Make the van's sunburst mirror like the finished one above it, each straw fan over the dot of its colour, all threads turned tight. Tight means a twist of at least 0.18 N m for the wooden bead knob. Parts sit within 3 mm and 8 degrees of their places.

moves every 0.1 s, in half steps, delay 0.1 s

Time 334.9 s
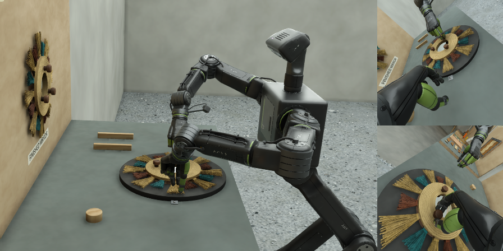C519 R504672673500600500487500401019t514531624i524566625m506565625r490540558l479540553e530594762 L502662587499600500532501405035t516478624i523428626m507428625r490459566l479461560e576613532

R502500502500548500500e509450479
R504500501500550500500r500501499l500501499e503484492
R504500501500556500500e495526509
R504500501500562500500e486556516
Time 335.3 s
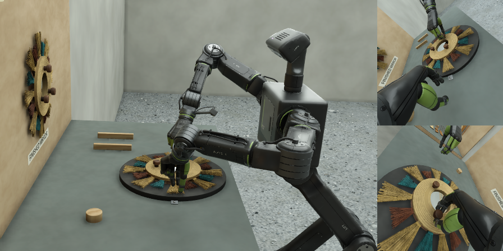C519 R505672672501600501453501412019t514531624i524566625m506565625r490541557l478541552e531590760 L502662587499600500532501405035t516478624i523428626m507428625r490459566l479461560e576614532

R502500500500568500500t504514496r499501499e477570507
R502500500500580500500
R502498500500594500500
R502498498500604502500
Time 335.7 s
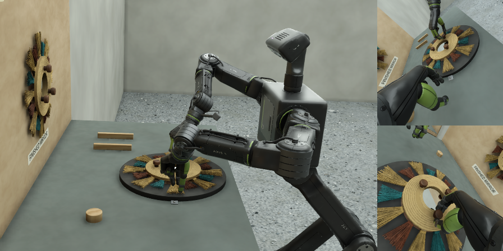C519 R505672672501600500414501449019t515531624i524566625m506565625r490542556l478541551e525600756 L502662587499600500532501405035t516478624i523428626m507428625r490459566l479461560e576613532

R500500498500608502500
R500498498500610500500e460496388
R500498498500612500500e470492387
R500498498502612500500e482486393
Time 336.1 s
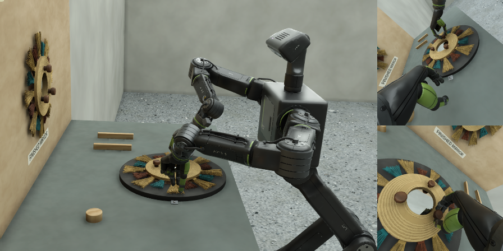C519 R505672672501600499403501526019t514530624i524565625m506565625r489542556l478541551e516600735 L502662587499600500532501405035t516478624i523428626m507428625r490459566l479461560e576614532

R500498500502612500500e488496408
R500498500500600500500e495492427
R500498500500582498500e501486446
R500498500500554498500t506515496r500501500e505482462
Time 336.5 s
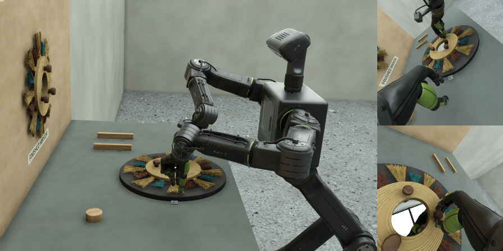C519 R504672672500600500447500585019t513530624i523565625m506565625r489542556l478541551e515597719 L502662587499600500532501405035t516478624i523428626m507428625r490459566l479461560e576613532

R500498500500526500500
hold
hold
R500498500500500498500
